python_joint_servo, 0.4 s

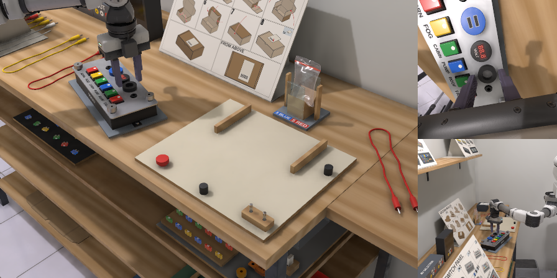R joints -69 91 85 115 87 95 63, 675 90 78, -1 1 -100, 94 -33 -1, 40. Torso joints 632. Base. Camera -36 -823 736, 59 54 -60, 66 -75 -4
arm.servo_j([-1.201, 1.588, 1.479, 2.004, 1.514, 1.658, 1.101])
arm.gripper.move(0.040)
torso.move(0.632)
base.move(0.000, 0.000, 0.000)

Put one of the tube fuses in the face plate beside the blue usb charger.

arm.servo_j([-1.199, 1.602, 1.460, 2.000, 1.492, 1.671, 1.101])
